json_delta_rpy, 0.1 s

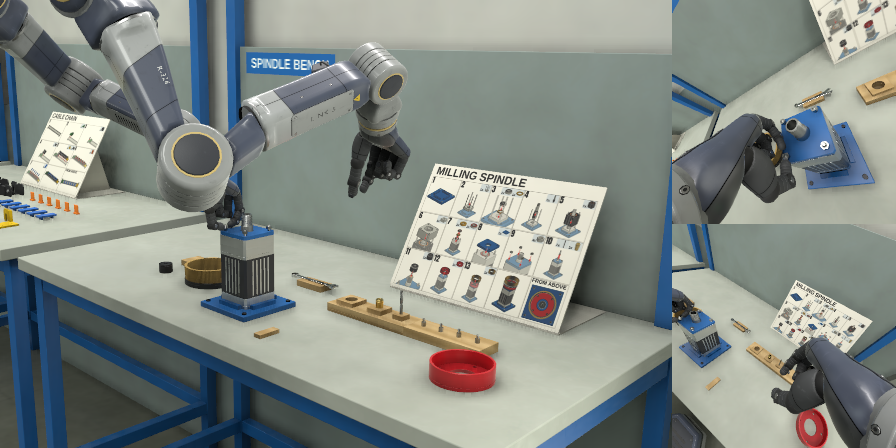R 464 -349 1153, -8 33 -94, 96 26 1, 12, tips 15 28 125, 15 66 125, 6 44 74, -10 40 66, -21 39 60. L 480 36 1010, 0 -1 -100, -95 -30 0, 7, tips 17 -31 107, 20 -62 108, 7 -44 69, -10 -41 61, -22 -40 55. Base. Camera -478 -1222 1382, 70 68 -22, 70 -71 1

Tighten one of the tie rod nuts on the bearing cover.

{"right": {"position": {"x": -0.1, "y": -0.6, "z": -0.1}}, "left": {"rotation": {"roll": -0.1, "pitch": 0.0, "yaw": 11.5}, "middle": {"middle_x": -1.0, "middle_y": 0.1, "middle_z": 0.9}, "ring": {"ring_x": 0.0, "ring_y": 1.3, "ring_z": -0.5}}}
